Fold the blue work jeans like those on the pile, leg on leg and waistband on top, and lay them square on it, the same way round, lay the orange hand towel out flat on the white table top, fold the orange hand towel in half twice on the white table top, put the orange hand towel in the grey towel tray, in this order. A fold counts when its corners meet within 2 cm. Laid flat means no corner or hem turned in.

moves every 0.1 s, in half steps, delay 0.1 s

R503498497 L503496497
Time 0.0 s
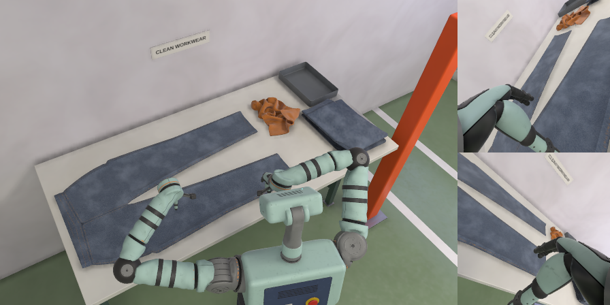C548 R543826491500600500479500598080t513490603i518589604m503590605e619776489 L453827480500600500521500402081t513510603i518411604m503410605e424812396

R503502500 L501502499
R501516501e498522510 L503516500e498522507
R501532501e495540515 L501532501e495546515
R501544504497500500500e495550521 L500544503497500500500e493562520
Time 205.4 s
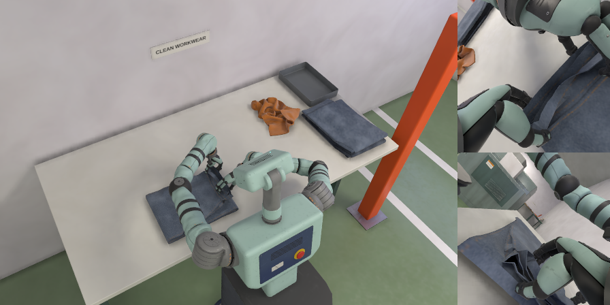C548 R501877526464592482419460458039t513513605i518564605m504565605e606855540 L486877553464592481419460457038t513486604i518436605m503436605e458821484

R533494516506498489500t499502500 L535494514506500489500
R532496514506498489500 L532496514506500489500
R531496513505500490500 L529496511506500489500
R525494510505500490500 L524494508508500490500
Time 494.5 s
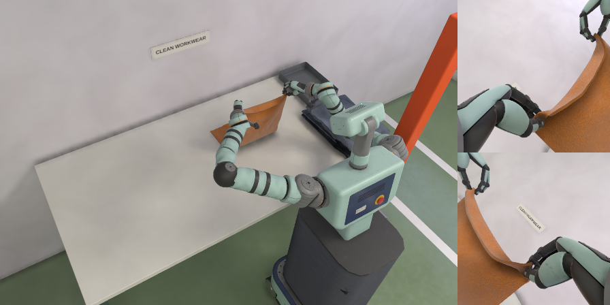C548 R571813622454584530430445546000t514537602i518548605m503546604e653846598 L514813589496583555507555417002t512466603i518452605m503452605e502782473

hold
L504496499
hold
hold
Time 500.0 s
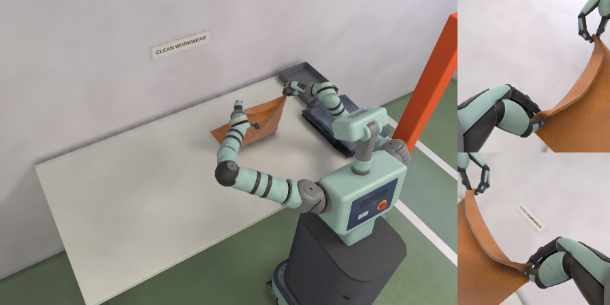C548 R571813622454584530430445546000t514537602i518548605m503546604e655844592 L514813589496584555507555417002t512466603i518452605m503452605e504781473

R499496523 L497496524 B488505500
R499498525 L499496525 B488505499
R497498527 L496496525 B487505499
R499496528 L499496528 B486505500
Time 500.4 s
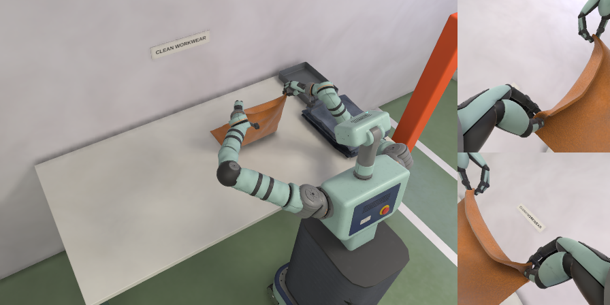C548 R571813622455584530430446546000t514537602i518548605m503546604e656842587 L514813589496584555507555417002t512466603i518452605m503452605e506781473

R497494527 L499496528 B485505500
R499496528 L497496527 B485506500
R499496528 L497496527 B485506500
R496496528 L494496529 B485506500
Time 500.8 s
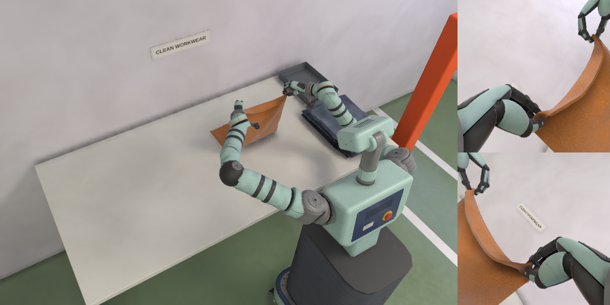C548 R571813622455584530430446547000t514537602i518548605m503546604e657840582 L514813589496584554507555416002t512466603i518452605m503452605e508780473

R496498531 L496496531 B485506500
R497498532 L499496531 B485506500
R499496531 L499496531 B484505500
R497494530 L497496530 B484505500
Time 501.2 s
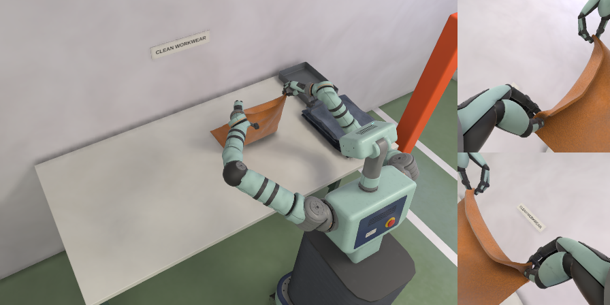C548 R570813622455584530430446546000t514537602i518548605m503546604e657837575 L514813589496584554507555416002t512466603i518452605m503452605e511780472

R499494528 L499494528 B485506499
R499496528 L497494530 B485506499
R496498528 L494498529e522494539 B485506500
R496496528 L497496527 B486506500
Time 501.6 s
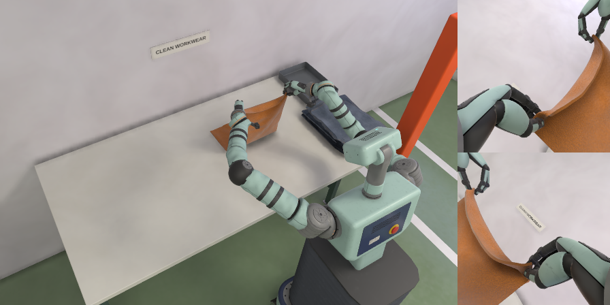C548 R571813622455584530430446547000t514537602i518548605m503546604e657833569 L514813589496584554506555416002t512466603i518452605m503452605e516779473

R497496527 L499494525 B486505500
R499498525 L499498525 B486505500
R500496524 L499498525 B487505500
R497496524 L497496524 B488505500
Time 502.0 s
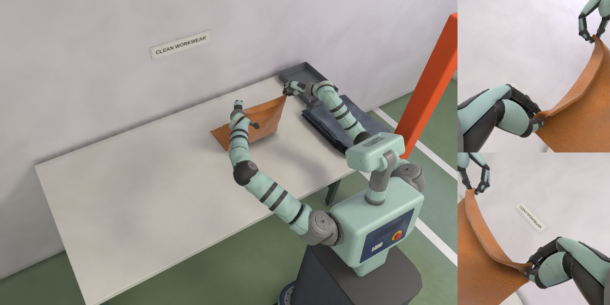C548 R571813622454584530430445547000t514537602i518548605m503546604e656829563 L514813589497584554506555416002t512466603i518452605m503452605e520780472

R496496522 L498498521 B489504500
R498498518 L498498518 B489504500
R499496517 L501496518 B490504500
R501494516 L502496514 B491503500
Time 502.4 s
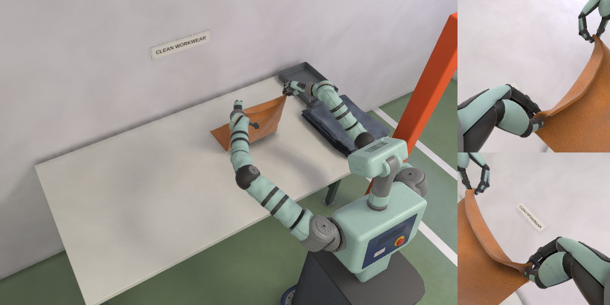C548 R571813623455584530430446547000t514537602i518548605m503546604e655825558 L514813589496584554507554416002t512466603i518452605m503452605e523786472

R499496514 L501496513 B492503500
R501496513 L501498513 B492503499
R499498511 L499498511 B493503499
R501496507 L501496507 B495502500
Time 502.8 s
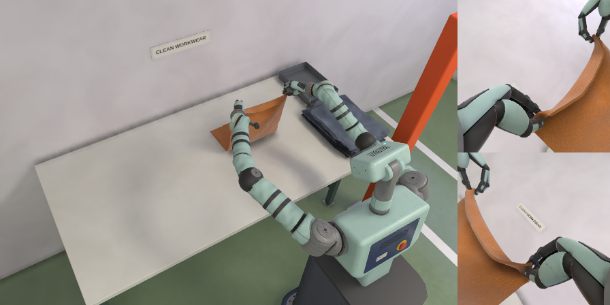C548 R571813623455584530430446547000t514537602i518548605m503546604e655822554 L514813589496584554506554416002t512466603i518452605m503452605e525789473

R500496506 L501496504 B496501500
R501498504 L504498504 B496501500
R504496502 L504496502
L503494497
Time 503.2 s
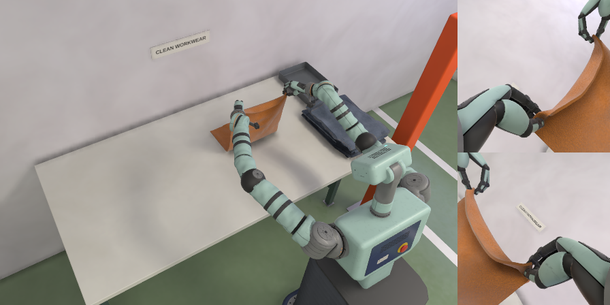C548 R571813623455584530430446547000t514537602i518548605m503546604e654819551 L514813589496584554506555416002t512466603i518452605m503452605e527791473

R501496499
hold
hold
hold
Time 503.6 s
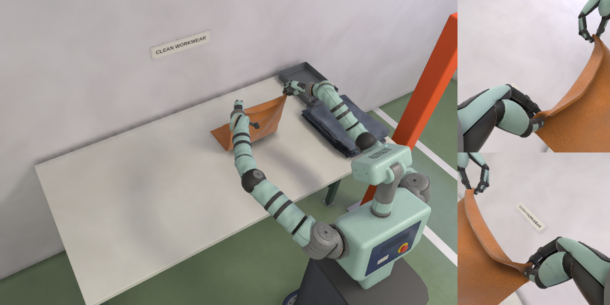C548 R571813623455584530430445547000t514537602i518548605m503546604e654819551 L514813590496584555506555417002t512466603i518452605m503452605e528792473

hold
hold
hold
L504498496
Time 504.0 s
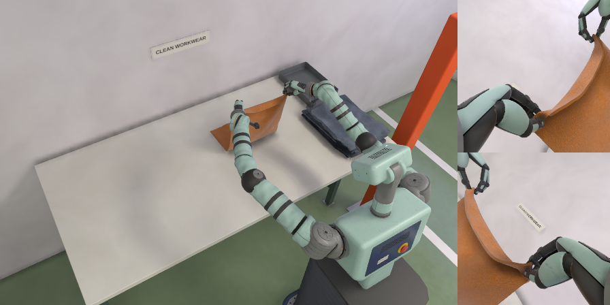C548 R571813623455584530430445547000t514537602i518548605m503546604e654819551 L514813590496584555506555417002t512466603i518452605m503452605e528791473

hold
hold
hold
hold
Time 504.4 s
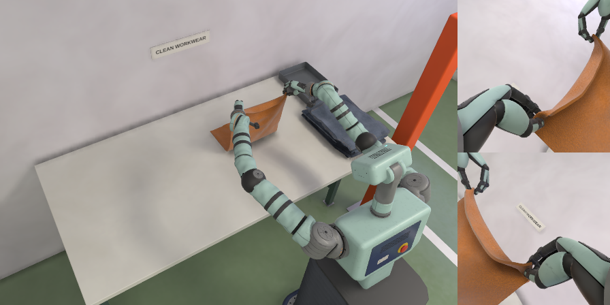C548 R571813623455584530430445547000t514537602i518548605m503546604e654819551 L514813590496584555506555417002t512466603i518452605m503452605e528791473

hold
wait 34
R505502490 L506502492
R508508485499500499500 L509508486497500500500
R514514479497498497500 L514514479496502501500
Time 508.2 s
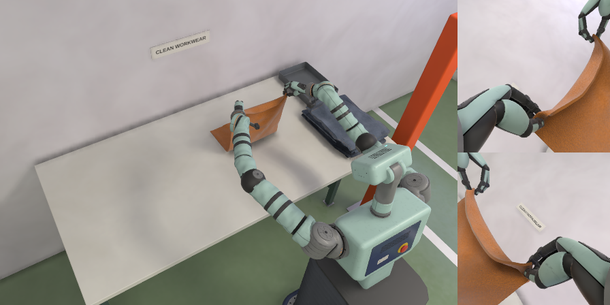C548 R571814622455584530430446547000t514537602i518548605m503546604e654820551 L515814589496584554506555416002t512466603i518452605m503452605e527791473

R517520474 L517518474497502500500
R517526468497498497500 L518524470496502498500
R520530466497496494500 L521528467494502500500
R522532464497496494500 L523530466493502501500
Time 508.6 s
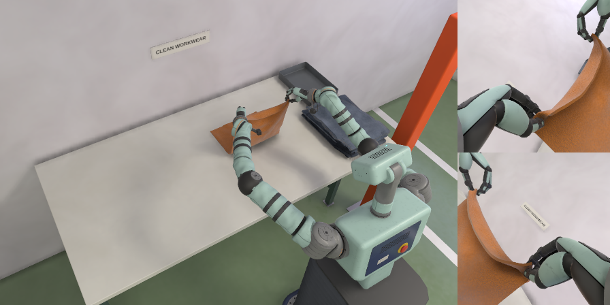C548 R575819616457585528428448547000t514537602i518548605m503546604e658828551 L518819584497585552505552415002t512466603i518452605m503452605e524789468

R522532464496498496500 L523532466493504501500
R522532464496498496500 L524532464494504500500
R520530466495496494500 L523534463493502498500
R519530464495496494500 L524532464493502498500
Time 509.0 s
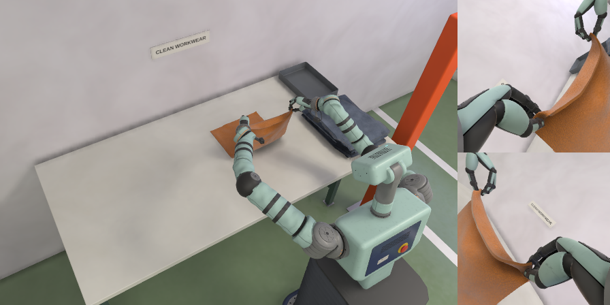C548 R579826610459587526426451546000t514537602i518548605m503546604e664837550 L521826578498587549503549413002t513467603i518452605m503452605e523784464

R520532463497498494500 L524534464494502500500
R522532464497498494500 L523534466494504500500
R520530466496496496500 L522534464493504498500
R520530466496496496500 L523532466492502500500
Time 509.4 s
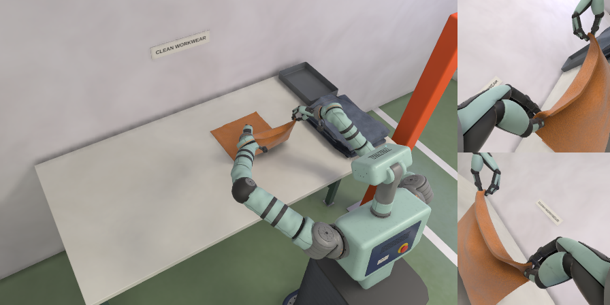C548 R583835601462590523423456546000t514537602i518548605m503546604e670844548 L526835570500590544502544410002t513467603i518452605m503452605e519786459

R520532466495498494500 L521532467493502501500
R520532466495498494500 L520532466494502500500
R520532466496496493500 L521532467494504500500
R520530466497496494500 L521532467492504500500
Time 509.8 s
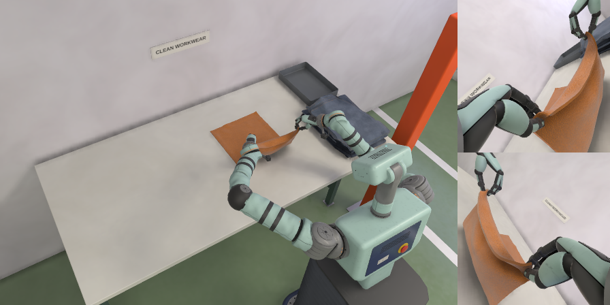C548 R588843593466592520420461546000t514537602i518548605m503546604e675851546 L530843563500592540501540408002t513467603i518452605m503452605e516791455

R520530466497498494500 L521534467492502500500
R520532466496498493500 L521534467492502500500
R520532466496498493500 L520532468492502500500
R520532466496496493500 L520532468493502501500
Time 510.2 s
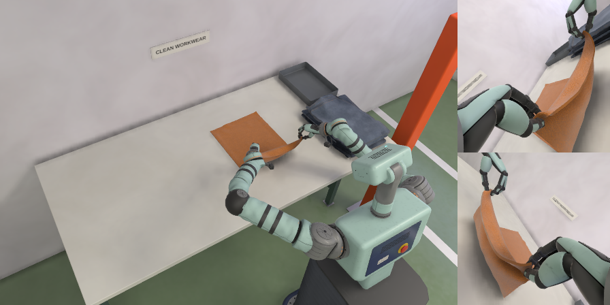C548 R592850586470594517418465545000t514537602i518548605m503546604e680856543 L535851556501594534499534406002t513467604i518453605m503452605e513794452

R520532466495496494500 L520532468493502501500
R522530464495498494500e515522481 L519532467492504500500
R522530464496498493500 L521530467492504500500
R522530464496498493500 L520530466493502501500
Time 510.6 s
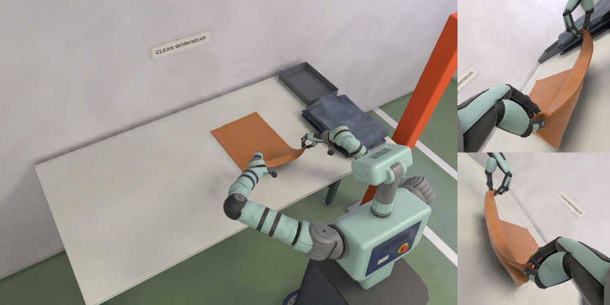C548 R597858578474596514415471544000t514537602i518548605m503546604e685861539 L539858549501596529497529404002t513467604i518453605m503452605e512797449

R520528463496498493500 L520528466493502501500
R520526463496498493500 L523526466492502500500
R522526464496498493500 L523526466493500498500
R523526463496500493500 L522526464494500500500
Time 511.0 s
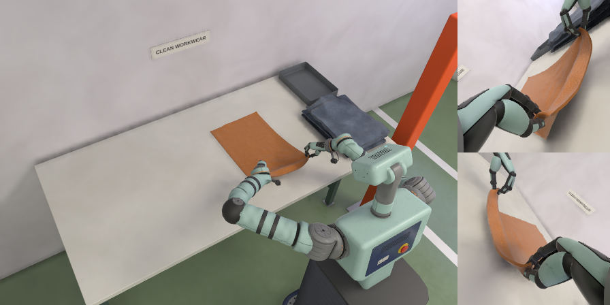C548 R601865570479597511413476544000t514537602i518548605m503546604e690864535 L543865541501597524496524403002t513467604i518453605m503452605e511800447

R522524461496500496500 L523524463493500501500
R523524460497500494500 L522524461492500500500
R523524460496500493500 L523522463492500500500
R519520464495500494500 L523520466493500501500e499506499
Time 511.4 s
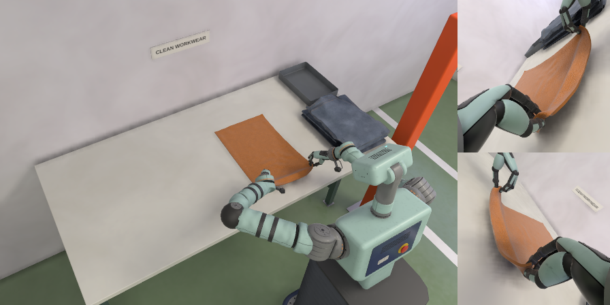C548 R607872562484598509412481545000t514537602i518548605m503546604e696868531 L548872533501598518496518402002t513467604i518453605m503452605e510803444

R517516471497500494500 L518516470494500500500e500502500
R514510477499500496500 L512512478494500500500
R509506483 L511508485
R506502492499500499500e499506493 L508502490
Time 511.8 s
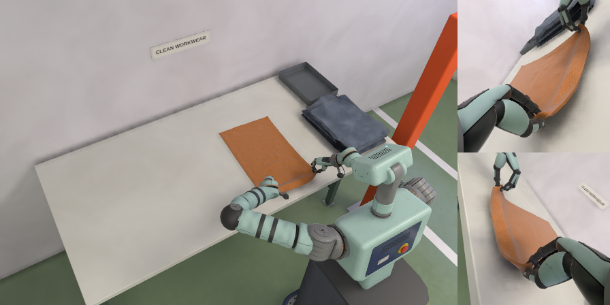C548 R610875556487599507412485545000t514537603i518548605m503546604e699870528 L551875527501599514496514401002t513467604i518453605m503453605e509804443

hold
hold
hold
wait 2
R502500496 L503500497
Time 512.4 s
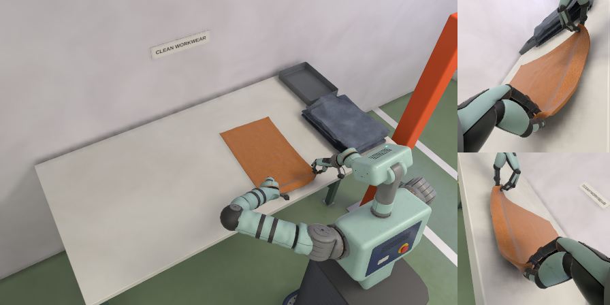C548 R610876555488599507412486545000t514537603i518548605m503546604e699871527 L552876527501599514496514401002t513467604i518453605m503453605e509805443

R503506494 L503504494
R503510494 L505510493
R503512494 L505512493
R504516496 L505516493
